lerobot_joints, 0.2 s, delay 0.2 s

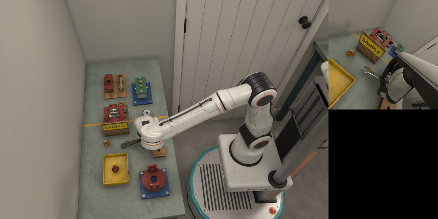R joints -14 9 106 -65 85 83, 582 -12 40, 1 -2 -100, 21 -98 2, 0, tips 25 53 154, 26 80 157, 9 64 90, -15 61 79, -31 59 73. Torso joints 349. Base. Camera 503 617 1147, -2 -59 -81, -100 4 0
{"j1.pos": -14.1, "j2.pos": 8.7, "j3.pos": 105.8, "j4.pos": -65.2, "j5.pos": 84.8, "j6.pos": 82.9, "grip.pos": 0, "thumb_x.pos": 25.0, "thumb_y.pos": 52.7, "thumb_z.pos": 154.1, "index_x.pos": 25.9, "index_y.pos": 80.2, "index_z.pos": 156.8, "middle_x.pos": 9.4, "middle_y.pos": 64.1, "middle_z.pos": 89.8, "ring_x.pos": -14.7, "ring_y.pos": 60.7, "ring_z.pos": 79.5, "little_x.pos": -31.4, "little_y.pos": 59.4, "little_z.pos": 72.5, "t1.pos": 348.8, "forward.pos": 0.0, "left.pos": 0.0, "turn_left.pos": 0.0}

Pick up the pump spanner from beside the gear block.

{"j1.pos": -13.2, "j2.pos": 5.8, "j3.pos": 106.8, "j4.pos": -65.4, "j5.pos": 85.9, "j6.pos": 80.6, "grip.pos": 0, "thumb_x.pos": 24.7, "thumb_y.pos": 56.5, "thumb_z.pos": 152.1, "index_x.pos": 26.8, "index_y.pos": 75.5, "index_z.pos": 154.3, "middle_x.pos": 9.3, "middle_y.pos": 63.8, "middle_z.pos": 90.3, "ring_x.pos": -15.1, "ring_y.pos": 61.1, "ring_z.pos": 78.9, "little_x.pos": -30.6, "little_y.pos": 59.0, "little_z.pos": 73.4, "t1.pos": 348.9, "forward.pos": -0.1, "left.pos": -0.1, "turn_left.pos": 0.0}
